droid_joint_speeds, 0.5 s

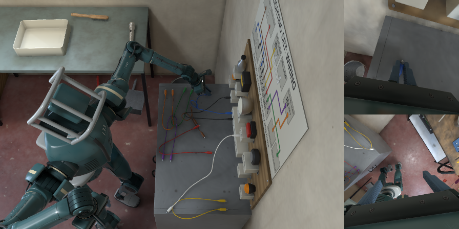R joints 160 49 -118 100 -42 110 -131, 322 -252 1339, 0 0 -100, 0 -100 0, 110. L joints 100 111 -120 95 71 -35 22, 337 663 926, 53 26 -81, 45 -89 1, 11. Torso joints 452. Base. Camera 671 -365 2421, -26 46 -85, 88 47 -1

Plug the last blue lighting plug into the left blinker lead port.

[0.00, 0.00, 0.00, 0.00, 0.00, 0.00, 0.00, 0.00, 0.00, 0.00, 0.01, 0.00, 0.04, 0.00, -0.03, 1.00, 0.000, 0.000, 0.000, 0.000]
